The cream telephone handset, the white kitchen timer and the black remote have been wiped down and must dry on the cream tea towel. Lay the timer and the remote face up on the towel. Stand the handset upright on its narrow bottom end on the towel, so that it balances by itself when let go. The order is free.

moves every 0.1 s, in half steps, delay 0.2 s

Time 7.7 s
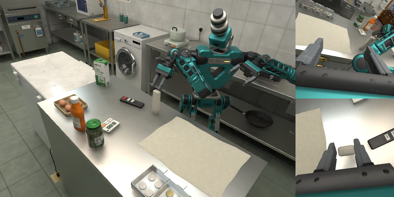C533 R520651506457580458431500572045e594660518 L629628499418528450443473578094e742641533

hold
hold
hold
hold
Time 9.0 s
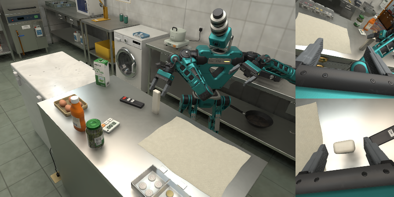C533 R521661507457580458431500572082e598666522 L629628499418528450443473578094e742641533

R500500500
R500500500500500500460
R500500500500500500460
R500500500500500500460
R500500500500500500460
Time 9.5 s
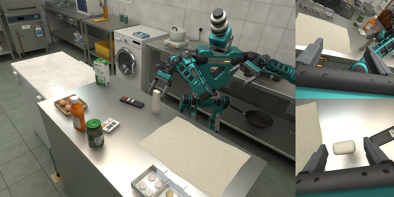C533 R521662507457580458431500572082e598667523 L629628499418528450443473578094e742641533

R500500500500500500460
R500500500500500500460
R500500500500500500460
R500500500500500500490
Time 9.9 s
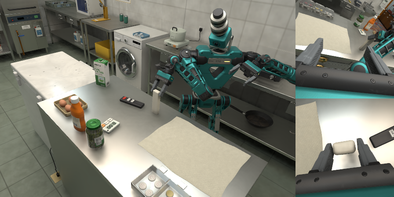C533 R521662507457580458431500572050e598667523 L629628499418528450443473578094e742641533

R500500500500500500490
R500500500500500500490
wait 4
R500476500
R500454500
R500450500
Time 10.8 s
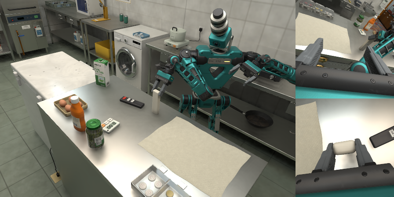C533 R521661507457580458431500572045e598667523 L629628499418528450443473578094e742641533

R500458500
R500474500
hold
hold
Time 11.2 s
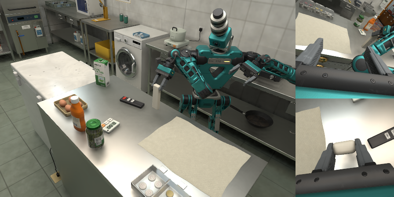C533 R521651507457580458431500572045e595661519 L629628499418528450443473578094e742641533

hold
R497486482
R494474459
R492470430501498502500
R492474408
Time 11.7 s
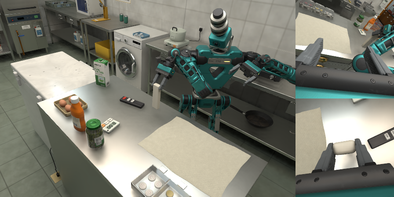C533 R521650506457580458431500572045e594659518 L629628499418528450443473578094e742641533

R491480396500498500500
R489490393e480484490
R487496391498498501500
R487498391498496501500
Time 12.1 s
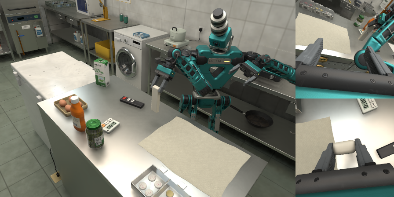C533 R519645487457580459430499571045e592654516 L629628499418528450443473578094e742641533

R490498392
R490502392
R488512396498498501500
R488524401497496500500
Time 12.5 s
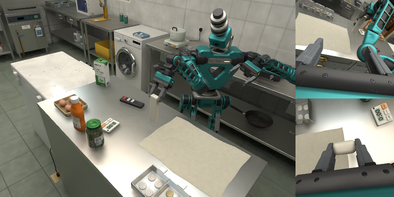C533 R516644463458580458429499570045e586649513 L629628499418528450443473578094e742641533

R492540420
R495550444498498501500
R497552467
R499550486
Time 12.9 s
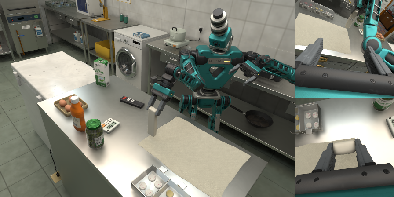C533 R513650443459580457428500569045e578644512 L629628499418528450443473578094e742641533

R499538496
R500524500
R500512500
hold
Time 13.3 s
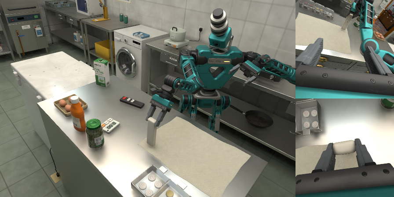C533 R512661438458580457427499569045e578649513 L629628499418528450443473578094e742641533

R500502500
hold
R500502500502500499536
hold
R500502500500500500500
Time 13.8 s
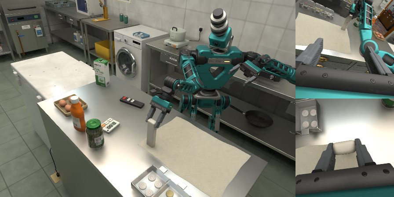C533 R512661438458580456427499569045e578649513 L629628499418528450443473578094e742641533

hold
hold
hold
hold
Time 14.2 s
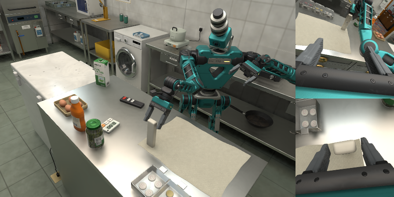C533 R512662438459580457427499569075e578649513 L629628499418528450443473578094e742641533

hold
R507480510500500500513
R513458520
R518440539500506500500e517490499
R513436560500514500500
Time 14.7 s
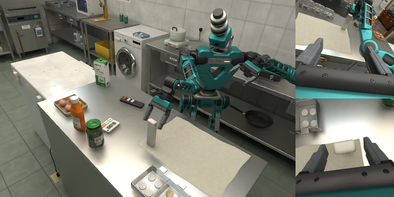C533 R513660439459580457427499569081e579649513 L629628499418528450443473578094e742641533

R499456578500524500500
R486478591500534497500
R473504593500538497500
R462520592502538499500
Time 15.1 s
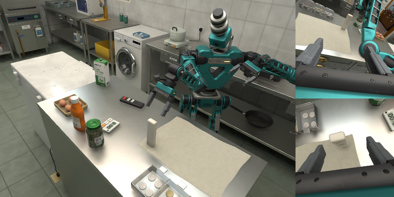C533 R515648451454580461434500575094e584648513 L629628499418528450443473578094e742641533

R459530592502538499500
R460534589502538499500
R460534589502538499500
R460534589502538499500
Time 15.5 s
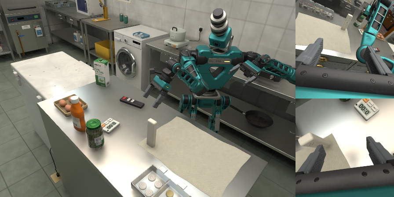C533 R509651471446580474458501591094e586654515 L629628499418528450443473578094e742641533

R460534589502538499500e482534509
R460534589502538499500
R461532588502538499500
R463532586502538499500
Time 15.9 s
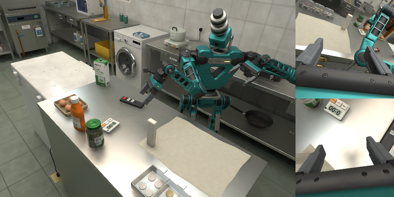C533 R500658491442581490485501599094e584661517 L629628499418528450443473578094e742641533

R463532586502538499500
R464532588500536497500
R464534588499536498500
R464536585500536500500
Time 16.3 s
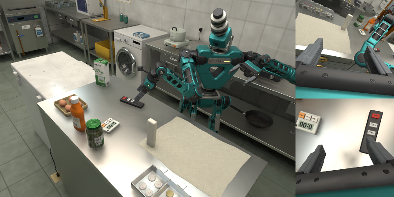C533 R491666513443582510517501598094e578668519 L629628499418528450443473578094e742641533

R469538574502534499500e467528513
R475538562502530499500
R485534539502522499500
R493528520500514500500
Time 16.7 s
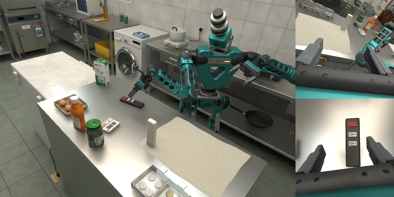C533 R485673529448582522540501592094e573672521 L629628499418528450443473578094e742642533

R498516507500508500500
hold
hold
hold
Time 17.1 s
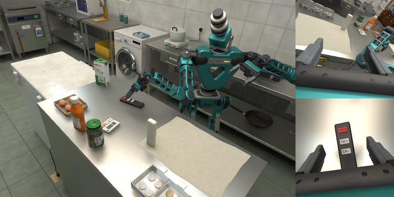C533 R483679535451582529551500586094e571675522 L629628499418528450443473578094e742642533

hold
R499522498500498500480
R498546497500496500500
R496558498
R497558500
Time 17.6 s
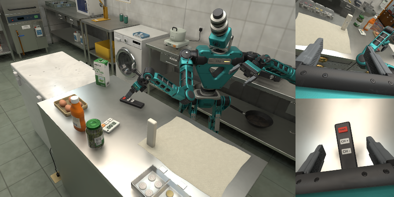C533 R483681534451582528551500586094e571675523 L629628499418528450443473578094e742642533

R498546501
R500530500
R500514500
hold
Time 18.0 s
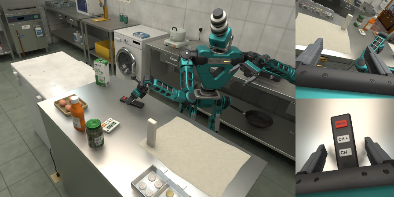C533 R482693534451582528549500587082e574681526 L629628499418528450443473578094e742642533

hold
R500500500500500500460
R500500500500500500460
R500500500500500500460
R500500500500500500460
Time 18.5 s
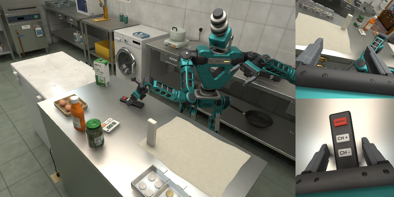C533 R482694534451582528549500587074e574681527 L629628499418528450443473578094e742642533

R500500500500500500460
R500500500500500500460
R500500500500500500490
R500500500500500500490
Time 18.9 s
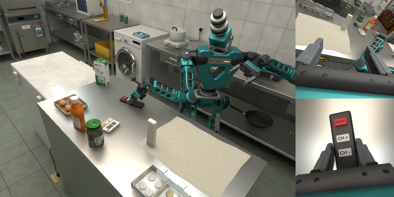C533 R482695534451582528549500587049e575681527 L629628499418528450443473578094e742642533

R500500500500500500490
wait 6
R500476500
R500454500
R500448500
R500458500
R500476500
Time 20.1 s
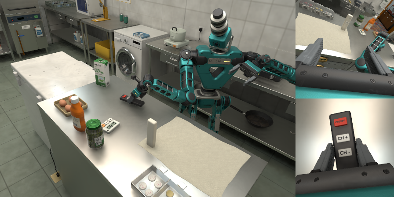C533 R482690534451582528549500587049e573679525 L629628499418528450443473578094e742642533

R500492500
hold
hold
R504492492501492502500e504504505
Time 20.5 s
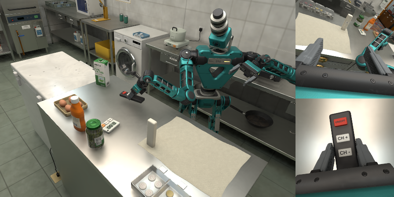C533 R482684534451583528549500587049e572676523 L629628499418528450443473578094e742642533

R511484484501482502500e510504503
R520480477500472500500
R527480469500466500500
R532482466500464500500
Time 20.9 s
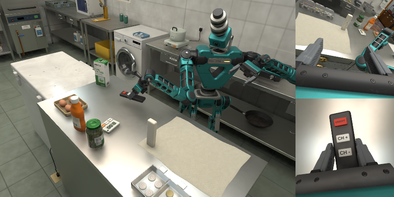C533 R484681531447582522538500592049e574677524 L629628499418528450443473578094e742642533

R535486466500464500500
R537490466500464500500
R537492466500464500500
R540494467500462500500
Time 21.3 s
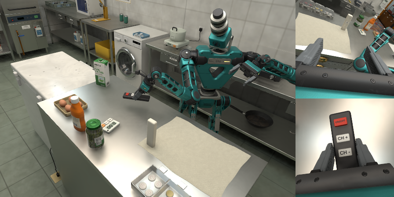C533 R491678524443582507511500599049e582676524 L629628499418528450443473578094e742642533

R540496467500462500500
R541496468500464500500
R541498468500464500500
R541498468500464500500
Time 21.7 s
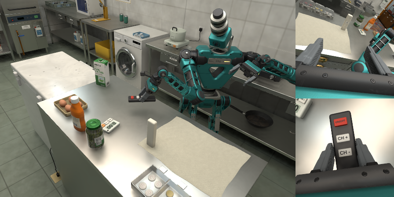C533 R499677517443582492486500599049e587677525 L629628499418528450443473578094e742642533

R541500468500464500500e518508514
R541500468500464500500e503524520
R543500467500462500500e502522519
R540500467500462500500e507510510
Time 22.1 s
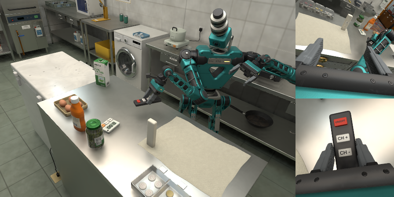C533 R508677510447582477460500591049e593678527 L629628499418528450443473578094e742641533

R540500464500462500500e508504507
R539500465500464500500e502508509
R538498464500464500500e500506507
R536500462500462500500
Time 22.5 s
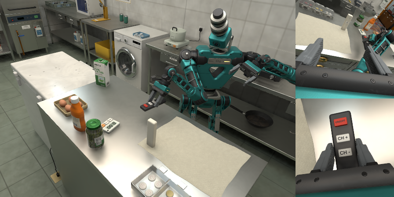C533 R517677502456582463435499576049e595681531 L629628499418528450443473578094e742642533

R537500459500462500500
R537500459499464498500
R534498459499464498500
R531498459500464500500
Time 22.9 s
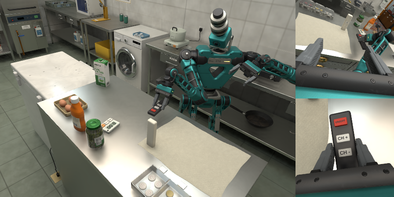C533 R525677493468582453417499555049e595682531 L629628499418528450443473578094e742641533

R528498458500464500500
R530498457500462500500
R527500457500462500500
R524500456500464500500
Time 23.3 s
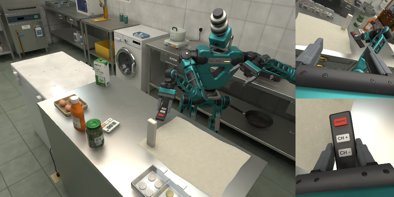C533 R532677484483582446405500530049e595680530 L629628499418528450443473578094e742641533

R526498455500464500500
R527498447500470500500
R527502437500476500500
R530512424
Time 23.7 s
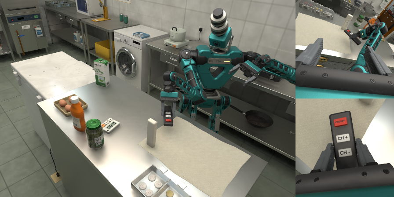C533 R538677474498583444400499502049e592678527 L629628499418528450443473578094e742641533

R531524416
R530540427497500500500
R520550447e503514510
R511554472
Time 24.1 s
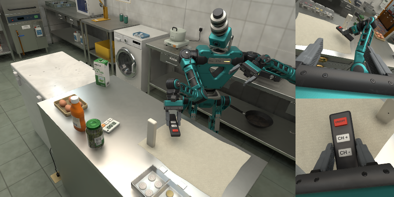C533 R544681457503583444400500494049e592674525 L629628499418528450443473578094e742641533

R503548488
R502538496
R500526500
hold
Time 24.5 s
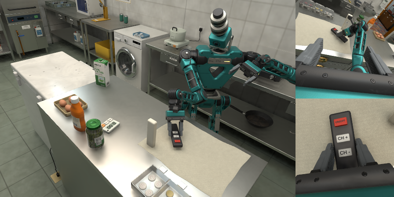C533 R546692451503582443400500494049e593678527 L629628499418528450443473578094e742641533

hold
R500502500
hold
R500502500500500500524
hold
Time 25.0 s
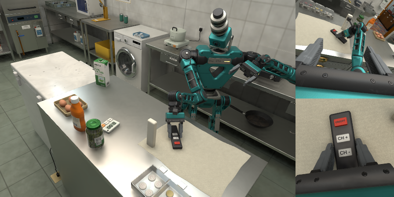C533 R546694451503582443400500494049e593679528 L629628499418528450443473578094e742641533

hold
hold
hold
hold
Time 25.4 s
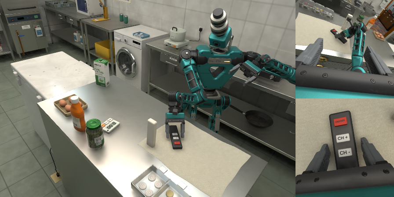C533 R546695451503582443400500494073e593679528 L629628499418528450443473578094e742641533

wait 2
R498478504500500500521
R493454510
R472434519500508500500
R445428527498516501500
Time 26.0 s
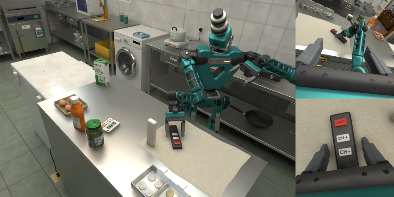C533 R546691451503582443400500494073e593678528 L629628499418528450443473578094e742641533

R421442528498518501500
R402464527498520501500e461468472
R393482524497522500500e470458470
R391492523497522500500e465456471
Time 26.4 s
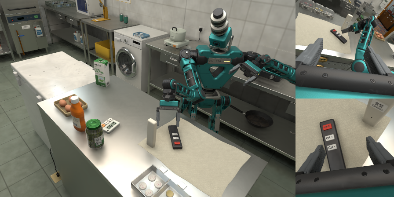C533 R532678457496582442400499505094e588673523 L629628499418528450443473578094e742641533

R390496524498520501500e462452474
R390498524498520501500e453456478
R391498523498522501500
R391498523498522501500
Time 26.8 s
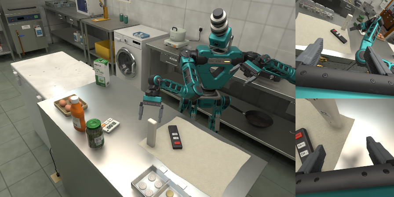C533 R508676463487581442402500521094e580664517 L629628499418528450443473578094e742641533

R390498524498522501500
R390498524498522501500
R390498524498522501500
R393500524498522501500
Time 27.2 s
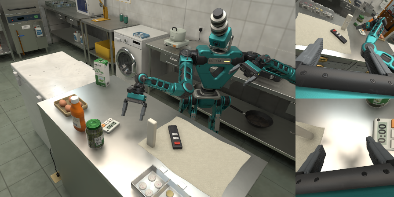C533 R484676468478580444407500537094e565659516 L629628499418528450443473578094e742641533

R401506522497520502500
R413512518497516502500
R443520511498512501500
R472522506500508500500
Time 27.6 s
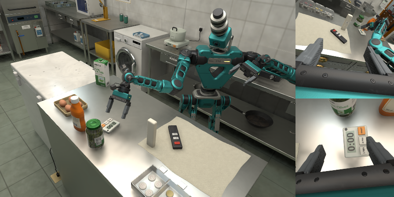C533 R462677474469579447414500551094e549655518 L629628499418528450443473578094e742641533

R491514502500504500500
hold
R500502500
hold
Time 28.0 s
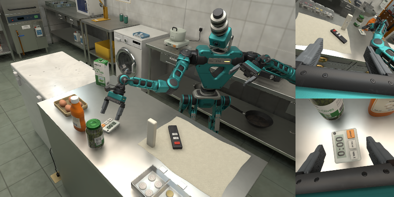C533 R455680475466579449416500555094e543655521 L629628499418528450443473578094e742641533

hold
hold
R498520491500502500500
R495540484
R492552483e497504502
